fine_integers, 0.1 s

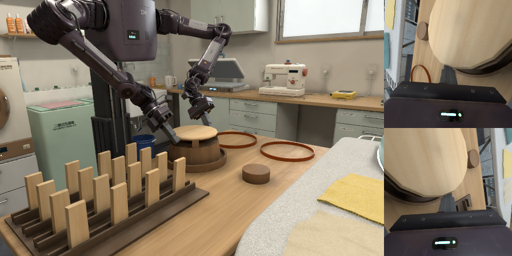R 429 -140 110, 64 13 -76, 76 -24 60, 0. L 447 61 110, 60 -26 -75, -79 -9 -60, 0. Base. Camera 1020 -853 401, -57 78 -26, 81 58 -3
42866,-14018,10987,20690,16986,8790,0,44733,6063,10974,-19224,19284,-9456,0,0,0,0

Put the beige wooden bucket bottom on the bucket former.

42810,-14192,11027,20686,17024,8894,0,44688,6203,11115,-19217,19330,-9541,0,-6,-2,4
